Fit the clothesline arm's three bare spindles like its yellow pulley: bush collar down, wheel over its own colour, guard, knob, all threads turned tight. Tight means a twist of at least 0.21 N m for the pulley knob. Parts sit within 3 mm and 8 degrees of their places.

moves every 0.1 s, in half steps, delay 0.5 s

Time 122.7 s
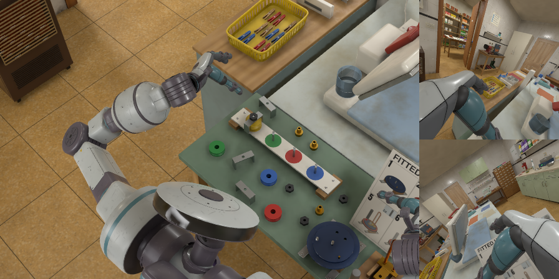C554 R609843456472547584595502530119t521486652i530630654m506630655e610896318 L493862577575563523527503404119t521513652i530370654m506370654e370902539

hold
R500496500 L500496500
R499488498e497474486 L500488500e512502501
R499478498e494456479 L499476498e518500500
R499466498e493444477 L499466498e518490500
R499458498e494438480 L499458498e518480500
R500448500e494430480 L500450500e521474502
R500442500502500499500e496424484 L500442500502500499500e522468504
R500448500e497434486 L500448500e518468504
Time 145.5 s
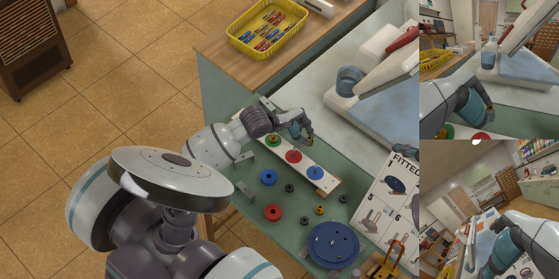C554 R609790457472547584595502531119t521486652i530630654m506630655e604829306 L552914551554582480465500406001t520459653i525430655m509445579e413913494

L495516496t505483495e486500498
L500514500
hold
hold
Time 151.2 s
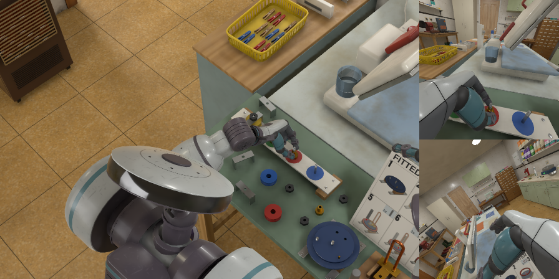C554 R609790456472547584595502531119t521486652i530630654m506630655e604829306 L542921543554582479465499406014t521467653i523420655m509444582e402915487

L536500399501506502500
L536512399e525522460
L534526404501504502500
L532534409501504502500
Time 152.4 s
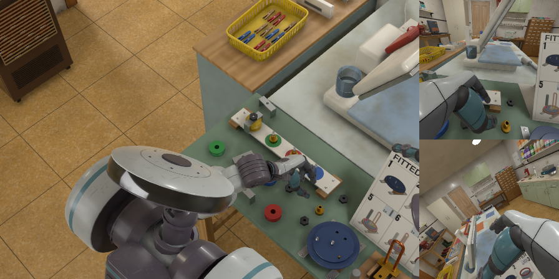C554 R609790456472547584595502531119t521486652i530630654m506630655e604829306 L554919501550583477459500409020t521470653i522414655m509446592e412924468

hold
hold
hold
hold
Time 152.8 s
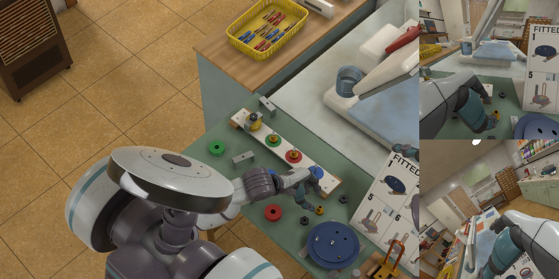C554 R609790456472547584595502530119t521486652i530630654m506630655e604829306 L557924495550583477458500409020t521470653i522414655m509446592e413925466

hold
L505510497t500497500i501505500
L512520494t500495500i501506500
L514524493i501506500
L515522494t500496500i501506500
L511518495t500496500i501506500
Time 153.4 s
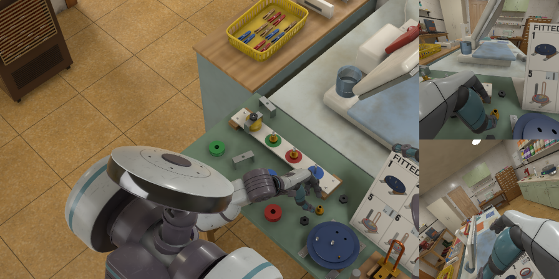C554 R609790457472547584595502531119t521486652i530630654m506630655e604829306 L556924495550583477458500409020t521470653i522414655m509446592e412925466

L509514495i500506500
Lt500496500i500506500
Lt500496500i501506500
Lt500496500i501506500
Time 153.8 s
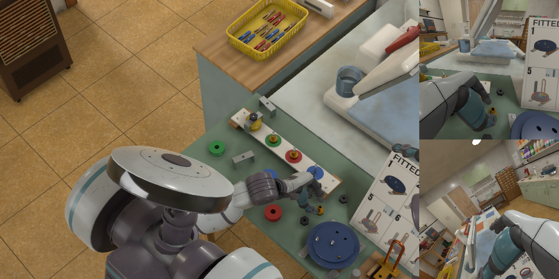C554 R609790456472547584595502530119t521486652i530630654m506630655e604829306 L560929494550583477458500409011t522465653i524422655m509446592e414925464

Lt500499500i500502500
Lt500494498i501507497m500500499
Lt501487496i502513495m500501496
Lt502482494i503517493
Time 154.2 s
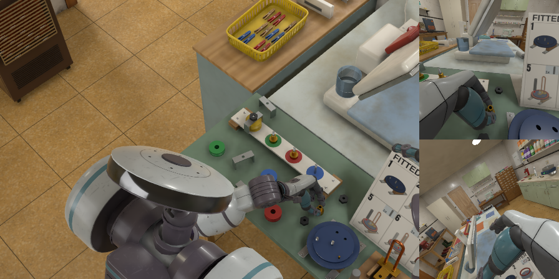C554 R609790456472547584595502531119t521486652i530630654m506630655e604829306 L560930493550583477458500409005t522462653i524428655m509446592e414926463

Lm500500496
Lt502483495i503517494m500500496
Lm500500496
Lm500500496
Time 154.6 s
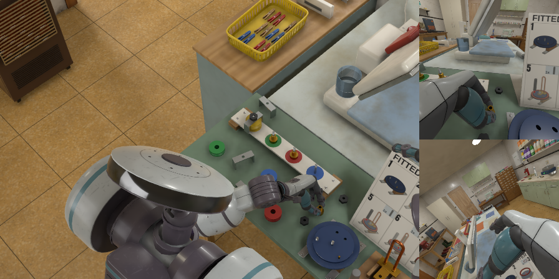C554 R609790457472547584595502531119t521486652i530630654m506630655e604829306 L560930493550583477458500409002t522461653i524430655m509446591e414926463

hold
L500498500m500500496
L500484500
L499466503
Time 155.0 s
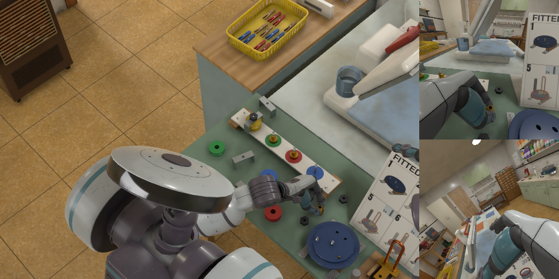C554 R609790457472547584595502531119t521486652i530630654m506630655e604829306 L560930493550583477458500409001t522460653i525430655m509446586e414926463

L499452516m500499498e515494528
L499446532500502500500
L497448555500504500500
L497452573498506501500
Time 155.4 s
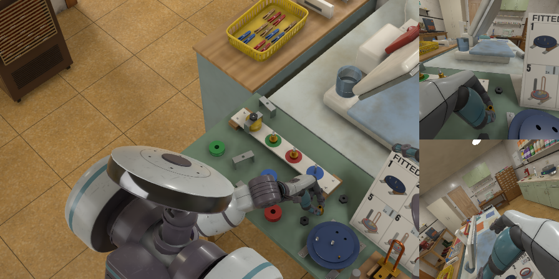C554 R609790457472547584595502531119t521486652i530630654m506630655e604829306 L560928493550583477458500409001t521460653i525431655m509446581e415926463

L497456582498506501500
L497458582500504500500
L496464572501504502500
L498468562500504500500
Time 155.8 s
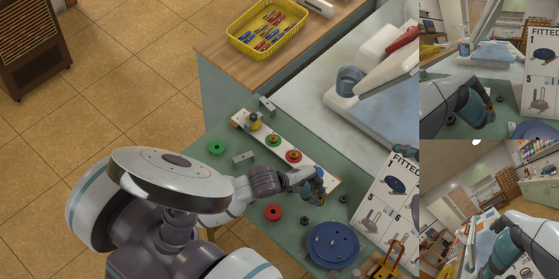C554 R609790456472547584595502531119t521486652i530630654m506630655e604829306 L560918500550583476457500410002t521460653i525431655m509445579e418924471

L498472553500504500500
L497480542
L499494528
L500510513e493494508
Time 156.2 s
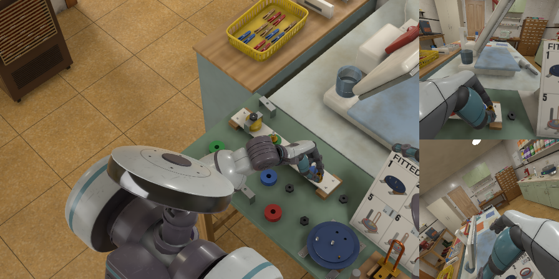C554 R609790457472547584595502530119t521486652i530630654m506630655e604829306 L559909516548584474454499411002t521460653i525431655m509445579e420918484

Le494496505
hold
hold
L500500500
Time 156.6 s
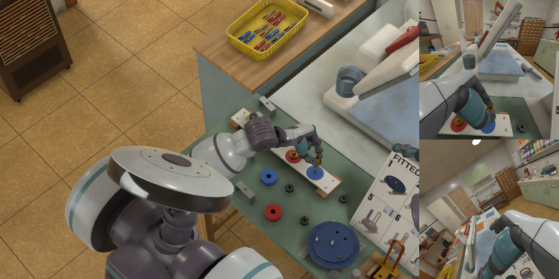C554 R609790457472547584595502531119t521486652i530630654m506630655e604829306 L559906526548583473452499412002t521460653i525431655m509445579e421915491

hold
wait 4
L500502500498502501500t503483495m500499499
L500506500
L499510503
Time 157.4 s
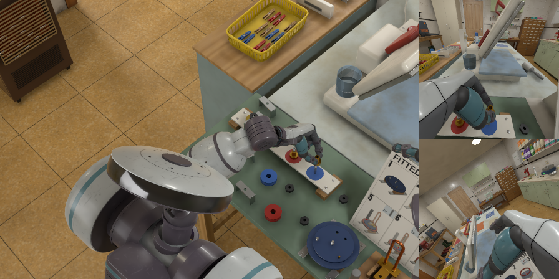C554 R609790457472547584595502531119t521486652i530630654m506630655e604829306 L559907526548583473452499412002t521460653i525431655m509445579e420915491

L500512500
L500512500
L500510500
L500510500
L499512498
L499512498
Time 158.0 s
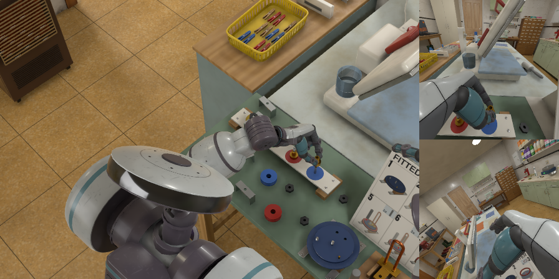C554 R609790457472547584595502531119t521486652i530630654m506630655e604829306 L559908526547583472451498413002t522460653i525431655m509444578e420915491

L500512500
L500512500
L500512500
L500510500
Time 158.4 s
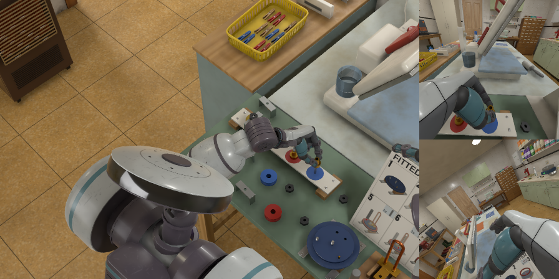C554 R609790456472547584595502531119t521486652i530630654m506630655e604829306 L559911526547583472451498413002t522460653i525431655m509444578e419915490

L500510500
L500512500
L500512500
L500512500
